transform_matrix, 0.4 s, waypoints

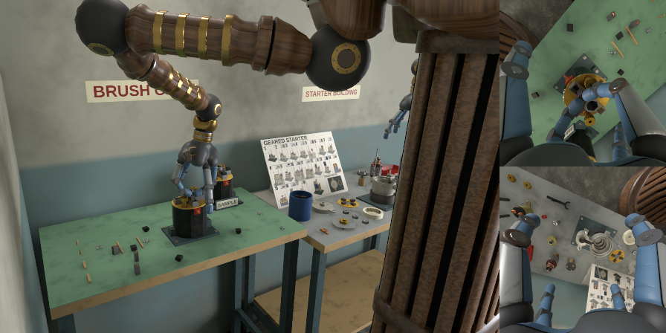R 389 -636 1060, 0 0 -100, 44 90 0, 195, tips 0 -110 179, 109 0 179, 0 109 179, -109 0 179. L 534 334 942, 2 21 -98, 4 98 21, 5, tips 0 13 164, 121 0 175, 0 -12 164, -128 0 172. Base. Camera -393 791 1373, 77 -56 -31, -58 -81 3
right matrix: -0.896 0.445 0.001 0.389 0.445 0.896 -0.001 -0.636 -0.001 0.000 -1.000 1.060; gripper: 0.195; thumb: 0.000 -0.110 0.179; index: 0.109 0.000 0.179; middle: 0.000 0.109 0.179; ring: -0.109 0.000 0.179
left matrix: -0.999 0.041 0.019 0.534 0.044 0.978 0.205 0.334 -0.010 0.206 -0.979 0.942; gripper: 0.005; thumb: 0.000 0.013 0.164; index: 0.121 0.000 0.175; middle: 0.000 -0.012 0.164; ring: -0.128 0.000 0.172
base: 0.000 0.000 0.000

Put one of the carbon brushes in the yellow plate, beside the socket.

right matrix: -0.896 0.444 0.001 0.390 0.444 0.896 0.001 -0.636 0.000 0.001 -1.000 1.060
left matrix: -0.999 0.040 0.028 0.535 0.045 0.970 0.238 0.334 -0.018 0.239 -0.971 0.940; gripper: 0.000; thumb: 0.000 0.008 0.161; middle: 0.000 -0.005 0.160; ring: -0.132 0.000 0.168
base: 0.000 0.000 0.001
